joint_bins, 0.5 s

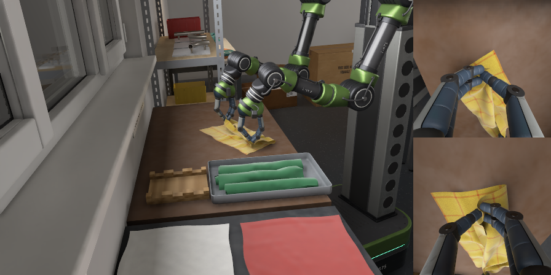R joints -11 13 104 -8 -77 -169, 590 -134 850, 1 0 -100, -100 2 -1, 0, tips 0 -7 146, 12 5 146, -12 6 147. L joints -9 16 99 10 -77 165, 607 116 849, 0 0 -100, 91 -42 0, 0, tips 0 5 145, 12 -5 146, -12 -6 145. Torso joints 568. Base. Camera 1187 1172 1370, -33 -86 -39, -92 39 -7

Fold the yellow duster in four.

135 147 115 130 123 126 0 128 128 128 128 128 128 128 128 128 126 129 140 127 115 131 0 128 128 128 128 128 128 128 128 128 128 128 128 128
